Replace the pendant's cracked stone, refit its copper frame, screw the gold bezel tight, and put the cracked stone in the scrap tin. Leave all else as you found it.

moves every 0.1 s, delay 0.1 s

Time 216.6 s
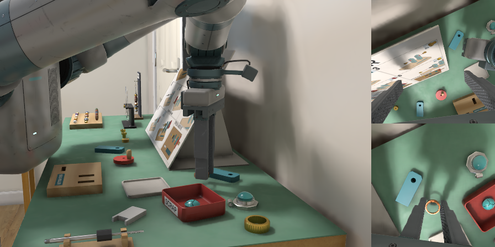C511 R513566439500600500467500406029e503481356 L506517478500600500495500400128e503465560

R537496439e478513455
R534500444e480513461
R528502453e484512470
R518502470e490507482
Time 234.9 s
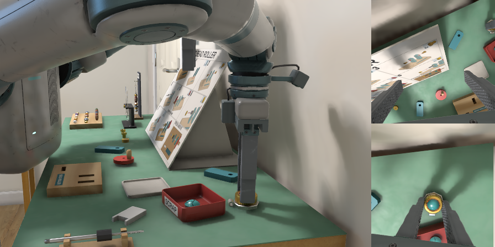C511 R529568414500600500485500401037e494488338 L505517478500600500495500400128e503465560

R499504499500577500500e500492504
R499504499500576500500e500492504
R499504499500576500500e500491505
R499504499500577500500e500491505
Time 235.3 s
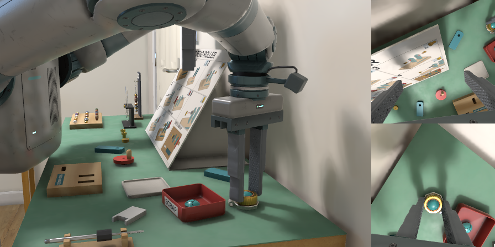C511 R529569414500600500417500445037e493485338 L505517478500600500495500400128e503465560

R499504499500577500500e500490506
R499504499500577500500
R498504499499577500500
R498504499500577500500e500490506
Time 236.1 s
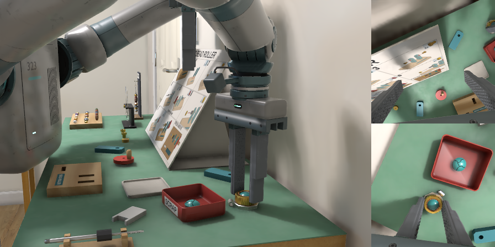C511 R530569414500600500445500583037e492477341 L506517478500600500495500400128e503465560

R498504499500577501500e500487509
R498504500500577501500
R498504500500577501500
R498503500500577500500
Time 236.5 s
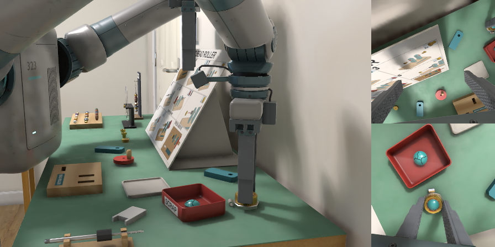C511 R530569414500600500535500594037e491472344 L506517478500600500495500400128e503465560

R498503500500576500500e499484512
R498503500500572500500
R498501500500553500500
R498499500500531500510
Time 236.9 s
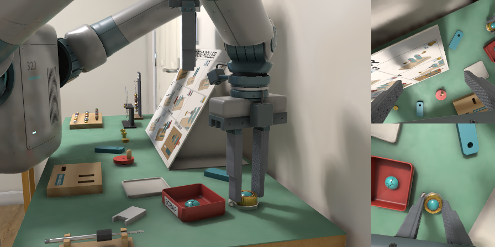C511 R530569414500600500593500538037e490466347 L506517478500600500495500400128e503465560

R498499500500513500508
hold
R499498500
R499498500500497500500
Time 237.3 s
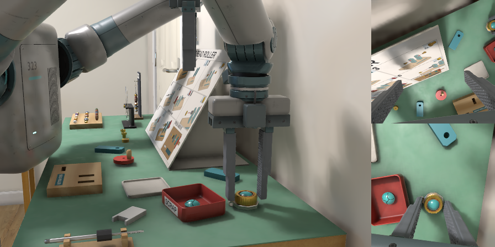C511 R529569414500600500599500512045e490464348 L506517478500600500495500400128e503465560

R499499500500477500500
R499499500500455500500
R499500500500436500500e504518491
R500499500500428500500
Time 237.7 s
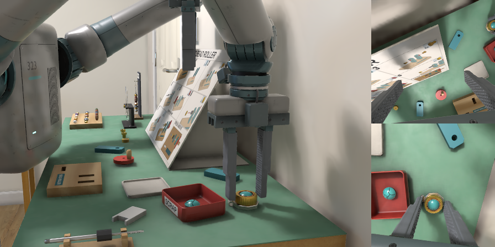C511 R529568414500600500595500530045e490466347 L506517478500600500495500400128e503465560

R499499500500425500500
R499499501500425500500e505519492
R499499501500424500500
R499500500500424500500
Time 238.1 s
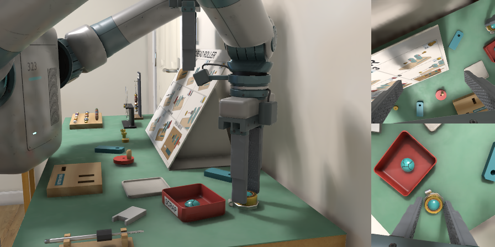C511 R529568414500600500544500590045e491472344 L506517478500600500495500400128e503465560

R499500500500424500500e504517494
R499500500500424500500
R499499500500424500500
R499499500500424500500e503515495
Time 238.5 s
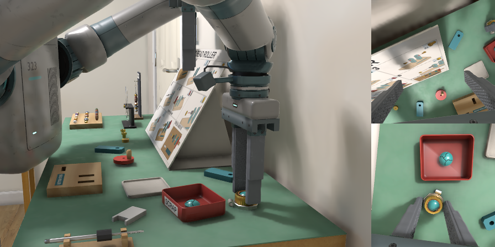C511 R529569414500600500463500593045e492477341 L506517477500600500495500400128e503465560

R499499500500424500500
R499499500500424500500
R499499501500424500500e503514497
R499499500500425500500
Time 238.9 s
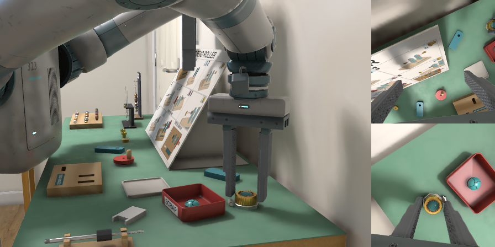C511 R529568414500600500406500534045e493482339 L506517478500600500495500400128e503465560

R500499501500424500500e503511498
R499500500500424500500
R499499500500424500500
R499499500500424500500e503512499
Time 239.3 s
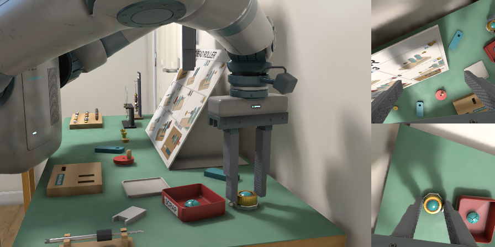C511 R529568414500600500412500453045e493485338 L506517478500600500495500400128e503465560

R499499500499424500500
R499499501499424500500
R499499501500424500500e503511500
R499500500500428500500
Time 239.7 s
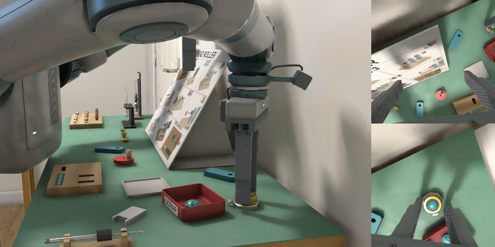C511 R529568414500600500475500403045e494489337 L506517478500600500495500400128e503465560

R499499500500448500500
R499499500500470500500
hold
R499499501500496500460
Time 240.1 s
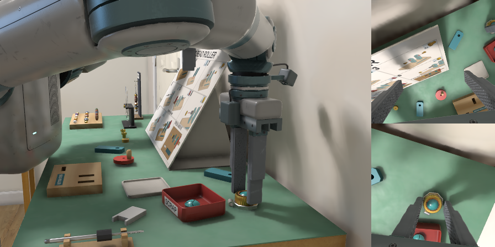C511 R529568413500600500538500408045e494492337 L506517477500600500495500400128e503465560

R499499501500499500460
R499499500500500500463
hold
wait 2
R499502501
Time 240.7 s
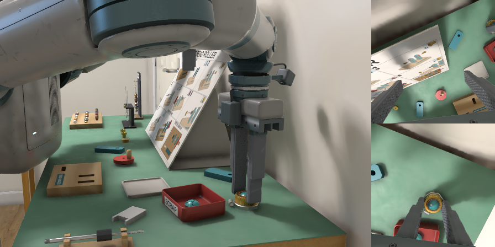C511 R529568413500600500541500409037e494492337 L506517478500600500495500400128e503465560

R499504501500503500500
R499505501500519500500
R499505501500537500500e501496503
R499505501500552500500
R499505500500558500500
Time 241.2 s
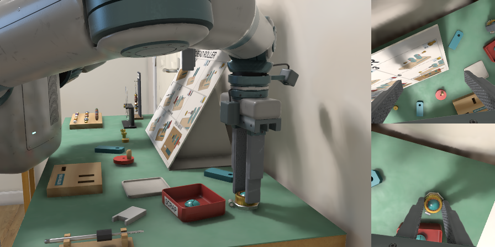C511 R529568414500600500527500404037e494491337 L505517477500600500495500400128e503465560

R499505500500561500500
R499505500500561500500e501496503
R499505500500562500500e501494504
R499505500500562500500e501494504
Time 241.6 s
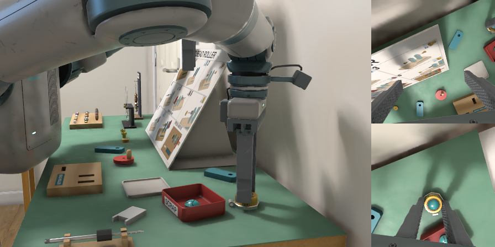C511 R529568414500600500463500407037e494489337 L505517478500600500495500400128e503465560

R499505500500562500500e500494503
R499506500500559500500e501495504
R499512500500543500500
R499517500500529500500
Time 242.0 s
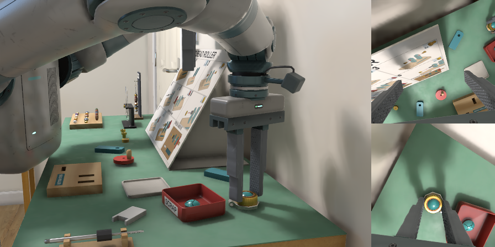C511 R530569414500600500413500450037e493486338 L505517478500600500495500400128e503465560

R499519499500534500500
R498518499501547501500
R498514499501550501500e502501503
R498514499500544500500
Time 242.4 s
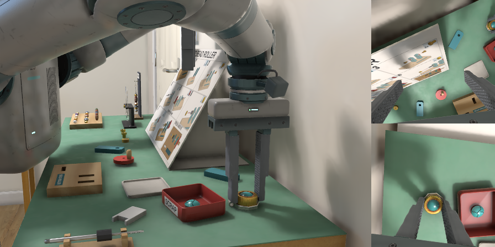C511 R530570414500600500401500488037e494485339 L505517478500600500495500400128e503465560

R498514499500536500500
R498514499500530500500
R498514499500521500500
R498514499500513500500
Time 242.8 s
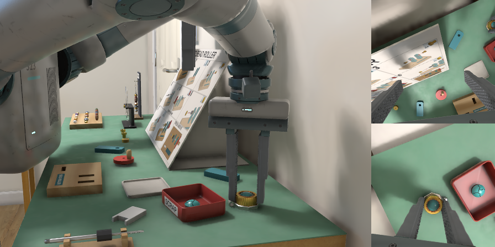C511 R530570414500600500405500531037e493483340 L505517478500600500495500400128e503465560

hold
hold
hold
hold
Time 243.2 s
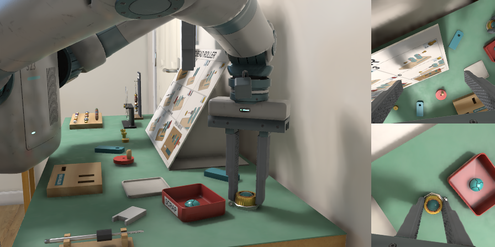C511 R530570414500600500409500541037e493483340 L505517478500600500495500400128e503465560

R498506499
R498500499
R498499499
R498499499500500500510
R498499499500500500508
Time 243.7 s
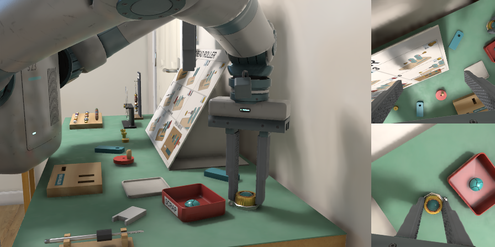C511 R530570414500600500409500541037e493483339 L506517478500600500495500400128e503466560

hold
hold
hold
R499497500
R499494500500500500460
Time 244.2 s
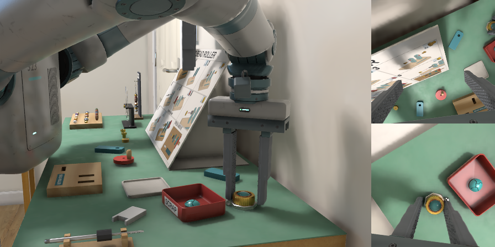C511 R529570414500600500409500541045e493483339 L506517478500600500495500400128e503465560

R499494501500500500460
R499495501500500500490
R499497501500500500490
R499499500500500500490
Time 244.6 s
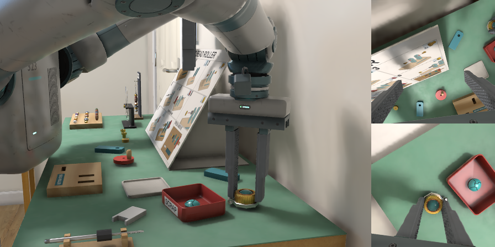C511 R529569414500600500409500542037e493482339 L506517477500600500495500400128e503465560

R499504500
R499509500500502500500
R499509500500512500500
R499506501500525499500e502497504
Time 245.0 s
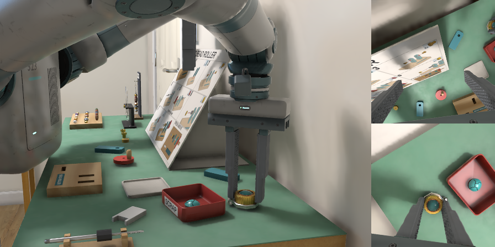C511 R529569413500600500409500542037e493483339 L506517478500600500495500400128e503465560

R499505501500543499500e501493505
R499505500499559499500e501491506
R500505500500570500500e500491506
R499505500500575500500e500490507
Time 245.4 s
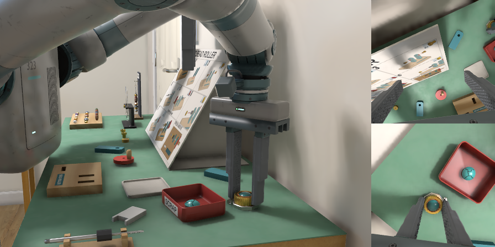C511 R529570414500600500425500566037e493481340 L505517478500600500495500400128e503465560

R499505499500576500500e500489508
R499505499499576500500
R499505499499577500500
R499505499499577500500
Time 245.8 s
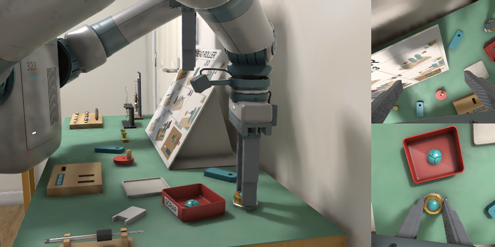C511 R530570414500600501495499600036e492476342 L505517478500600500495500400128e503465560

R498505499500577500500e500486510
R498505499500577500500
R498505499500577500500
R498505499500573501500
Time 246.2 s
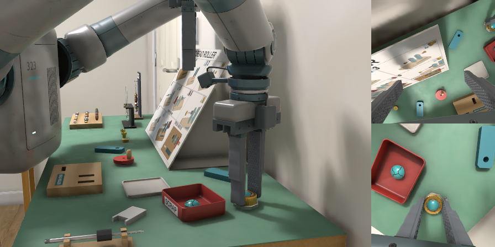C511 R530570414501600500571499570036e491472344 L505517478500600500495500400128e503465560

R498505499500554501500
R499505499
hold
hold
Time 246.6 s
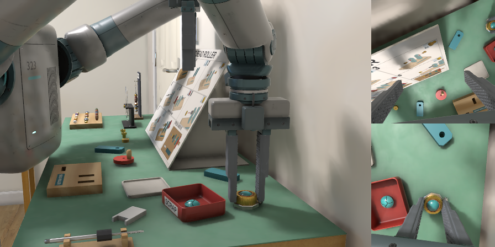C511 R530570414501600500600499503036e491468346 L505517478500600500495500400128e503465560

hold
hold
R498502499
R498499499
hold
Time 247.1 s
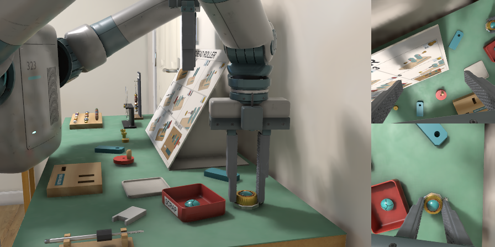C511 R530570414500600500600500500036e491468346 L505517478500600500495500400128e503465560

R498499499500501500524
hold
hold
hold
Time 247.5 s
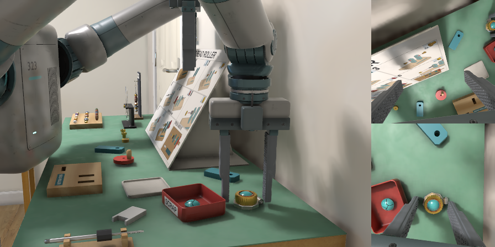C511 R529570414500600500600500499060e490467346 L506517478500600500495500400128e503465560

R499497500
R499485500e497493503
R498470500500500500540e491485502
R493451501500500500540
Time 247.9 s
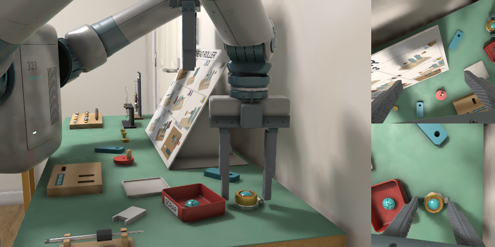C511 R529568414500600500600500499061e490467346 L506517478500600500495500400128e503465560

R487440501500500500540
R482441502500500500527
R481451501
R485469501
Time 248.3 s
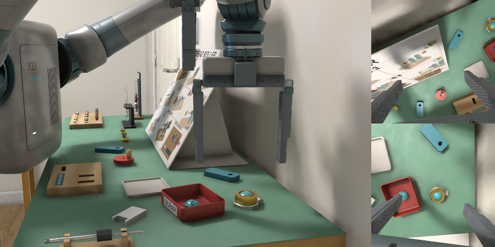C511 R526550414501600500600500499128e483458345 L505517478500600500495500400128e503465560

hold
hold
hold
hold
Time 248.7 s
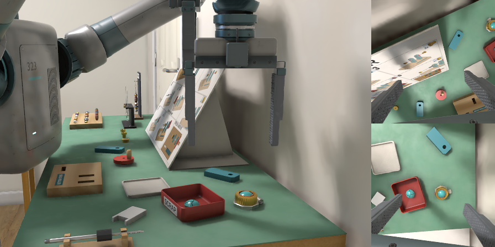C511 R523545414500600500600500499128e480455344 L506517478500600500495500400128e503465560

hold
hold
hold
hold
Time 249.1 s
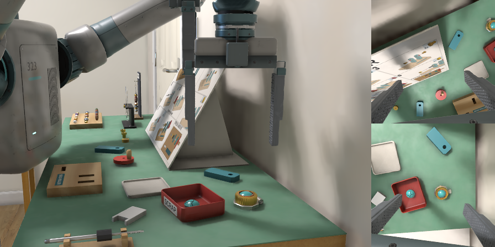C511 R523545414500600500600500499128e480455344 L506517478500600500495500400128e503465560

hold
hold
hold
hold
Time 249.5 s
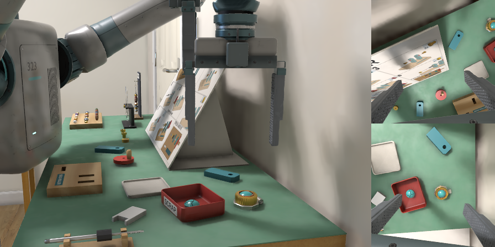C511 R523545414500600500600500499128e480455344 L506517478500600500495500400128e503465560

done
